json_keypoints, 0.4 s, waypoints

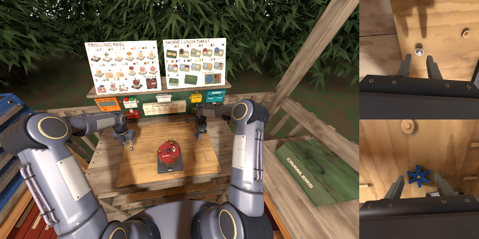R 576 -219 40, 0 0 -100, 100 0 0, 66. L 530 250 75, 0 0 -100, -17 -99 0, 32. Base. Camera 55 -11 723, 71 -10 -70, -14 -99 0
{"right": {"points": [576.1, -218.2, 159.7, 533.2, -218.8, 39.7, 619.0, -218.4, 39.8]}, "left": {"points": [530.8, 249.9, 194.9, 526.2, 224.2, 74.9, 534.8, 275.6, 74.9]}, "base": [0.0, 0.0, 0.000]}

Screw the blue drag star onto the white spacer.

{"right": {"points": [575.7, -218.1, 153.0, 533.2, -218.6, 32.8, 619.0, -218.3, 33.1]}, "left": {"points": [530.8, 250.0, 194.9, 526.1, 224.4, 74.9, 534.7, 275.8, 74.9]}, "base": [0.1, -0.1, 0.000]}
